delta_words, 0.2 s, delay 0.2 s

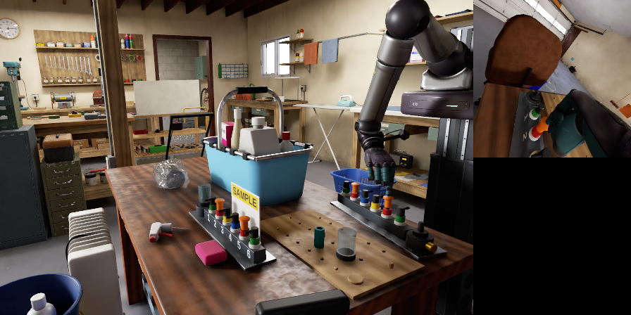R 431 317 880, 3 97 -26, -15 -25 -96, 0, tips 21 44 80, 17 47 124, 6 44 75, -10 40 66, -22 39 60. Base. Camera 435, -1 22 97, 100 3 0

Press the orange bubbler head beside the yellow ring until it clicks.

R down 7 tipaway 0t500500500i500501501m500500500r500500500l500500500 B500500500
